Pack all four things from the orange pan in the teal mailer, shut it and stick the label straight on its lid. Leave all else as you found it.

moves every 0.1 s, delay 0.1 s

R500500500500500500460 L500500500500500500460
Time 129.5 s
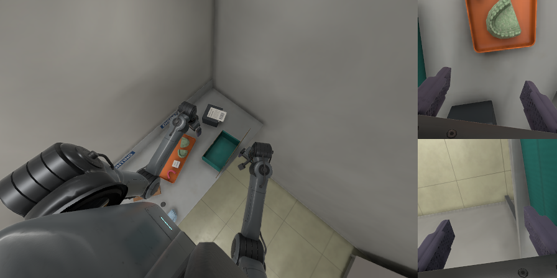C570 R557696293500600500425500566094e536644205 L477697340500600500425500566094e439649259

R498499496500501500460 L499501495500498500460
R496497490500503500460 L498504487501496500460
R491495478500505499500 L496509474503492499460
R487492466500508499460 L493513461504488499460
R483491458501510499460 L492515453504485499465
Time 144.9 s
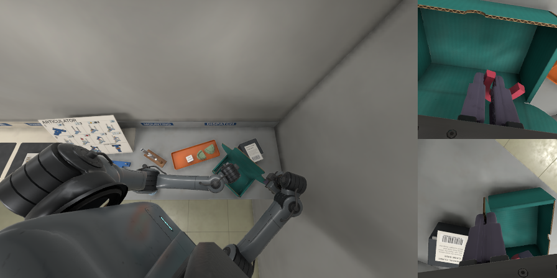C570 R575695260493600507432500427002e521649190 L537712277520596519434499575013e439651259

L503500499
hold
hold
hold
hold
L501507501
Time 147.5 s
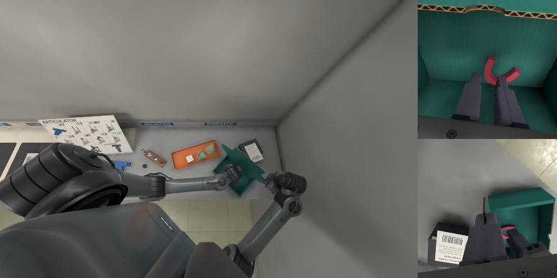C570 R575695260493599507432500427002e521649190 L540722278522596517437501577021e443651253

L475464506500501502540
L460480509499500502540
L450494511498500502540
L447500515498501503540
L450500521498501504535
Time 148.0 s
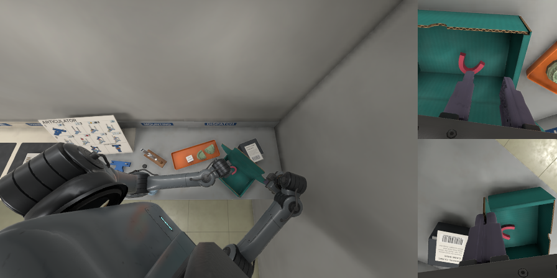C570 R575695260493599507432500427002e521649190 L518712283519597515438500578051e422651253

L460500532497502505500
L470501542495503507500
L481502548493503509500
L490504550493503510500
L496516544495503508500
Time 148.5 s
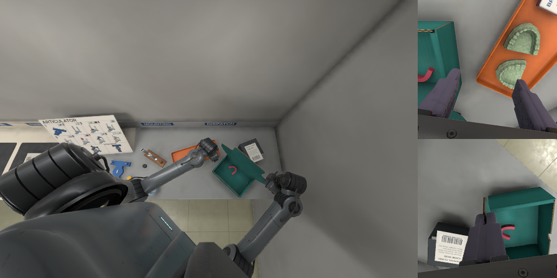C570 R575695260493599507432500427002e521649190 L503713306505600503442500581072e429651249

L497528534497502506500
L498529517498501503500
L500521506
L500511501
L499504500
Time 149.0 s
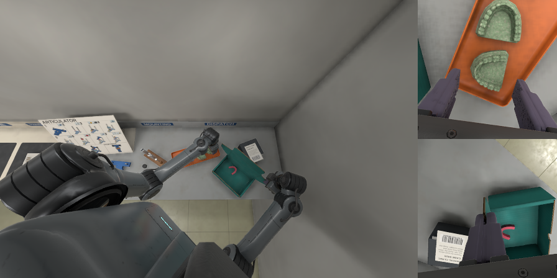C570 R575695260493600507432500427002e521649190 L503725315500600500444500583072e438651255

hold
hold
L499506500500498500500
L498514500500496500500
L498519499500496500500
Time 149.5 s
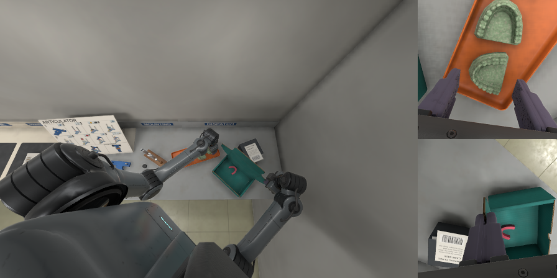C570 R575695260493600507432500427002e521649190 L502728315500600500441500581072e438651255

L499521499
L500519500500499500500
L501514500500499500497
L500508500
hold
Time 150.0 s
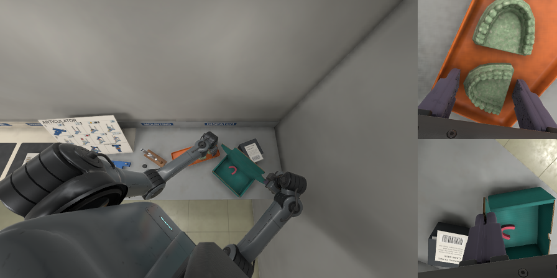C570 R575695260493599507432500427002e521649190 L502737315500600500439500579072e441651256

hold
L500499500500500500497
hold
L500500500500500500497
hold
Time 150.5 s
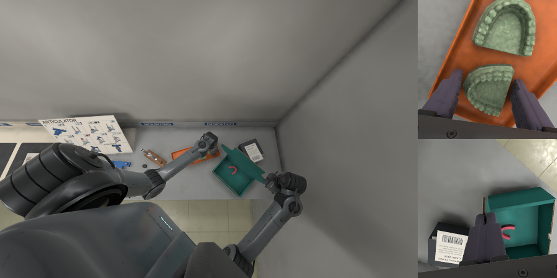C570 R575695260493599507432500427002e521649190 L502737315500600500439500579062e441651256

L500500500500500500497
hold
L500500500500500500497
hold
L500499500
L500491500
L500483500
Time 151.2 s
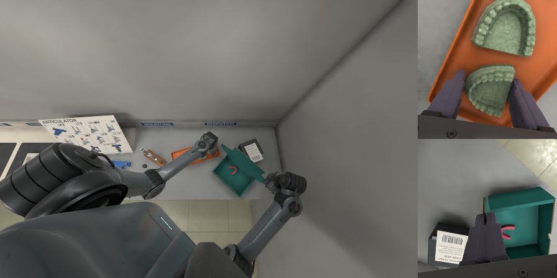C570 R575695260493599507432500427002e521649190 L502736315500600500439500579059e440651255

L500480500
L500481500
L500488500
hold
hold
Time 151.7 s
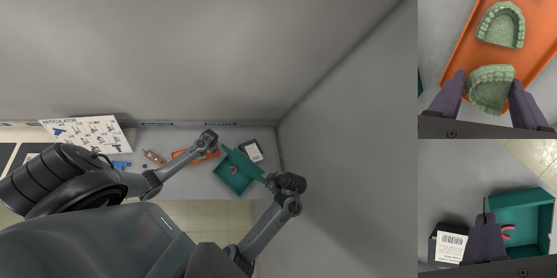C570 R575695260493599507432500427002e521649190 L502728315500600500439500579059e438651254

hold
L501492500
L501482498
L499469491
L498462481
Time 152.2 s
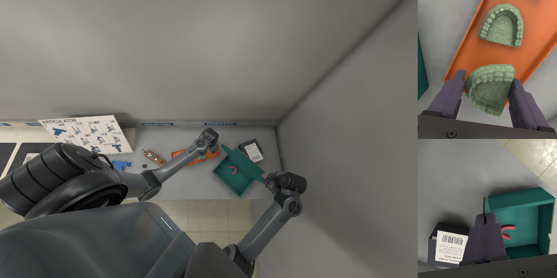C570 R575695260493599507432500427002e521649190 L502720313500600500439500579059e435651253

L498470466500498500500
L499481454500496500500
L500492448500496500500
L505499448500496500500
L518502454499496500500
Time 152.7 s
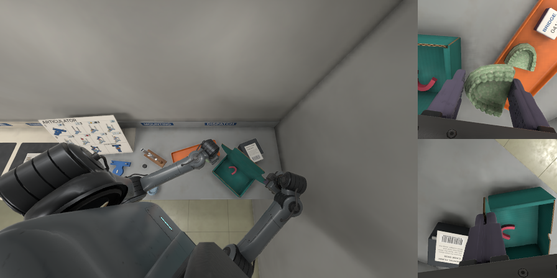C570 R575695260493599507432500427002e521649190 L502711289500600501434500575059e421650250

L531503462499495500500
L544504474500495500500
L548508484500496500500
L539518491499497500500
L525529494499498500500
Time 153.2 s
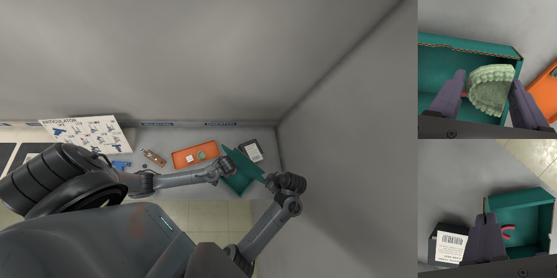C570 R575695260493600507432500427002e521649190 L523716275500600500428500570059e437651254

L511535498
L503534500
L499530501
L499525500
L500519500
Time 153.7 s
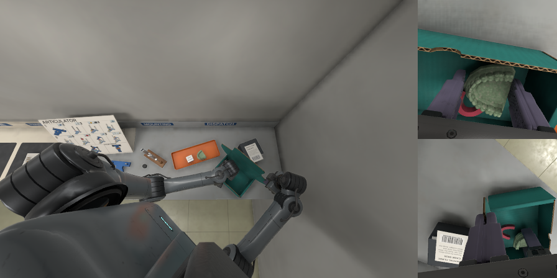C570 R575695260493600507432500427002e521649190 L526733275500600500428500569059e444651250

L500514500500500499510
L499508501
L499503500
hold
L500498500
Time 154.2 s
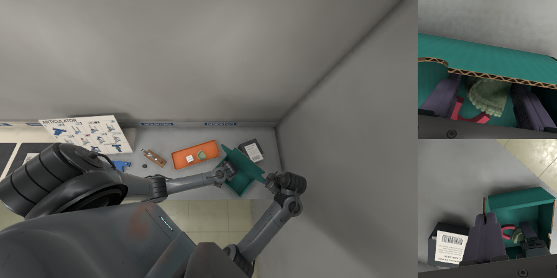C570 R575695260493600507432500427002e521649190 L526737275500600500428501569069e446650250

L500491500
L500483500
L500468500
L499457501500499501500
L494456505500494501500
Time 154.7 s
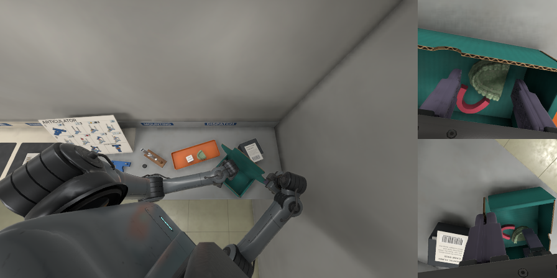C570 R575695260493600507432500427002e521649190 L526724275500600500427500569069e441651252

L487463511500487500500
L476478520500476500500
L467492527500467500500
L463498530500463501500
L462499529500462501500
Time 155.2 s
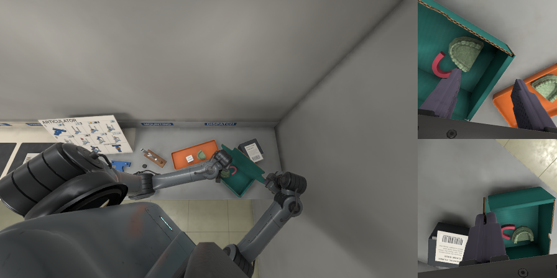C570 R575695260493600507432500427002e521649190 L512713286500600500404500527069e430651254

L463499530500463500500
L463500529500463500500
L465502527500463501500
L469506526500465501500
L475517522501473500500
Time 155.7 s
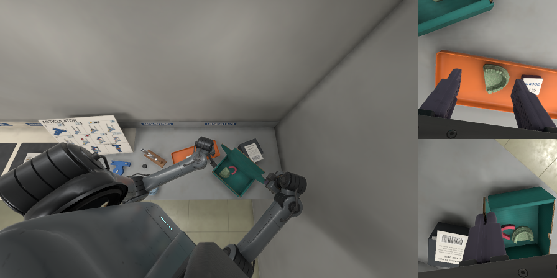C570 R575695260493600507432500427002e521649190 L492714302500600499410500457069e426651249

L481527516501483500500
L489527507500492501500
L496520502
L500511501
hold
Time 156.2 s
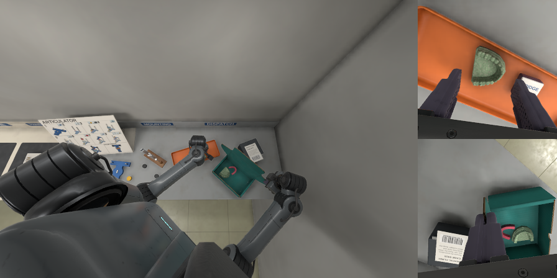C570 R575695260493600507432500427002e521649190 L486725306500600500418499442069e434650241

hold
hold
L500507499500500500503
L499514499
L499519499
L499521500
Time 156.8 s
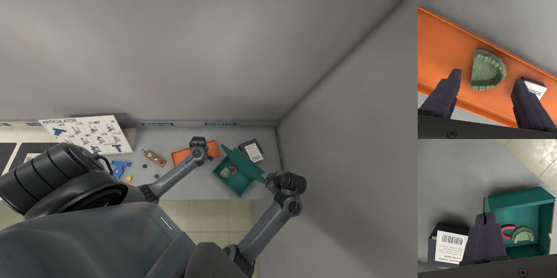C570 R575695260493600507432500427002e521649190 L486729306500600500418499443072e438650239

L499519500
L500514500501499500497e504499498
L500508499e499500499
L499503499500500500500e499500500
L500500500499500499496
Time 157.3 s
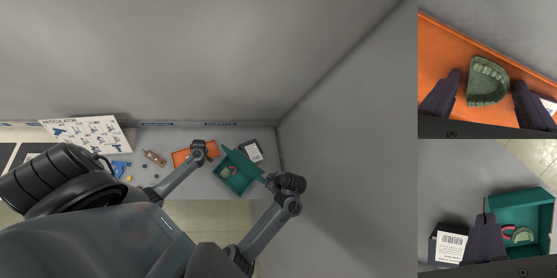C570 R575695260493600507432500427002e521649190 L486737306500600500419500442069e441650238

L500500500500500500497
hold
L500500500500500500497
hold
L500499500500500500497
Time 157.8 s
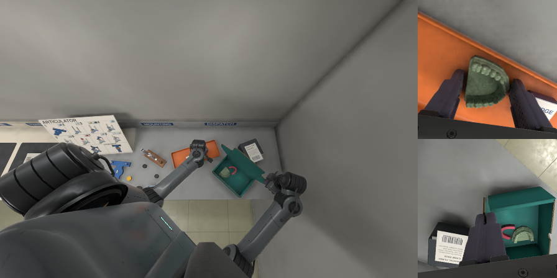C570 R575695260493600507432500427002e521649190 L486737306500600500419500442063e441649238

hold
L500500500500500500497
hold
L500500500500500500497
hold
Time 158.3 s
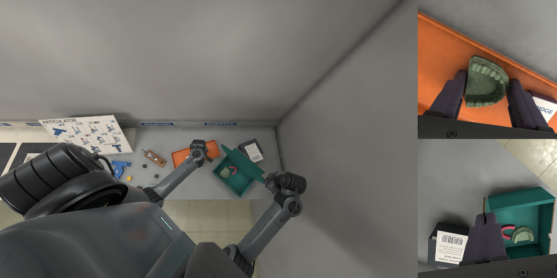C570 R575695260493600507432500427002e521649190 L486737306500600500418500442055e441649238

L500500500500500500497
hold
L500499500
L500492500
L500483500
L500480501
L500481501
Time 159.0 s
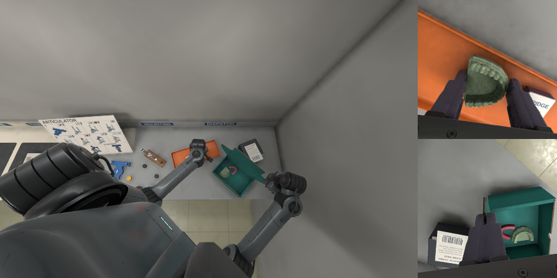C570 R575695260493600507432500427002e521649190 L486732306500600500418500442054e438650238

L500489500
hold
L500500500
hold
hold
Le494500501
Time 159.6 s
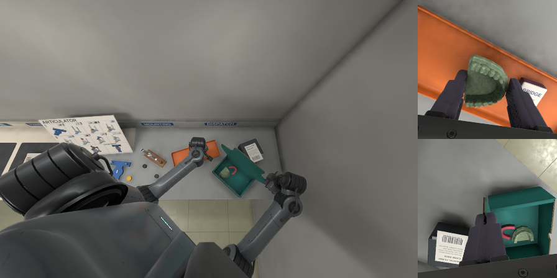C570 R575695260493600507432500427002e521649190 L486728306500600500418500442054e436650239

Le488500503
Le488500503
L500499500e490501503
L501492499e489500503
L501484499e487500503
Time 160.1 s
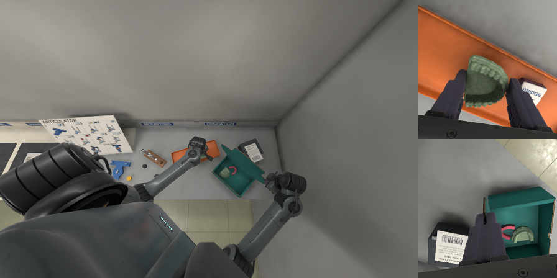C570 R575695260493600507432500427002e521649190 L486727306500600500418500442054e429650241

L506472495500502500500
L514463489500505500500
L525468481500515500500
L535481473499528500500
L540492467499533500500
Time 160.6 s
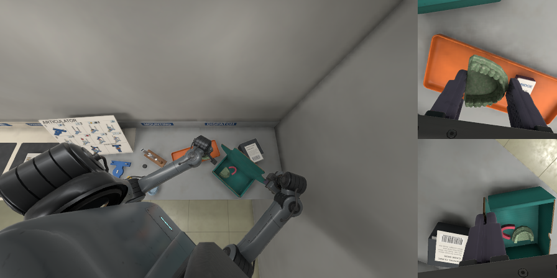C570 R575695260493600507432500427002e521649190 L497712297500600500407500464054e422650249

L542499466500532500500
L542502466500531500500
L543502466499531499500
L543502465499530499500
L543502465500530500500
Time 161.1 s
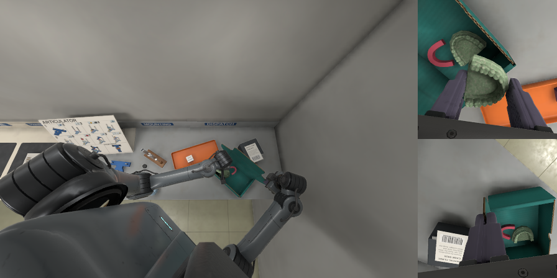C570 R575695260493600507432500427002e521649190 L520712278500600500403500523054e433651255

L543502466500530500500
L542503466499530499500
L535512471499525499500
L525524480500518500500
L513532490500509500500
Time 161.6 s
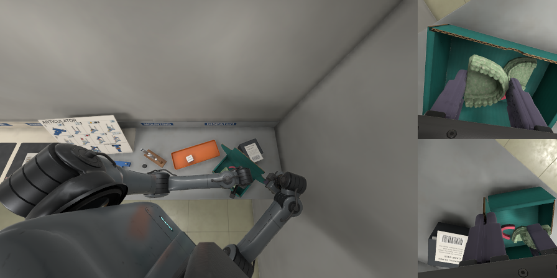C570 R575695260493600507432500427002e521649190 L540719262500600501426499567054e451650255

L504535497
L499532499
L498526500
L499521500
L500517500500500500512
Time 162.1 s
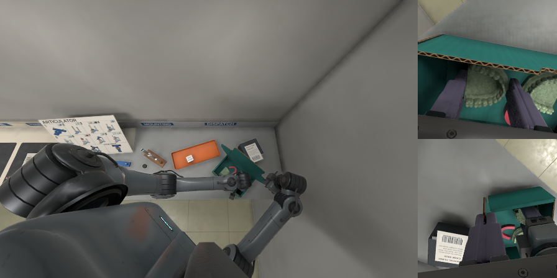C570 R575695260493600507432500427002e521649190 L541735261500600500427500568054e456648254

L500509500
L500503501
hold
hold
hold
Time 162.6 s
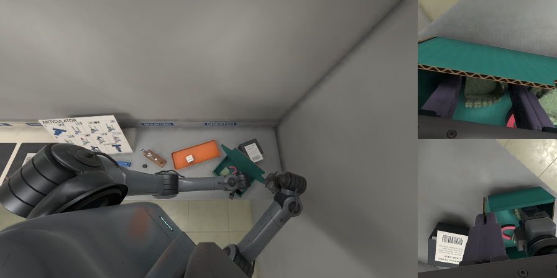C570 R575695260493600507432500427002e521649190 L541737261500600500427500568066e458648254

L500499500
L500494500
L500486500
L500473500
L499461500
L494457502500498500500
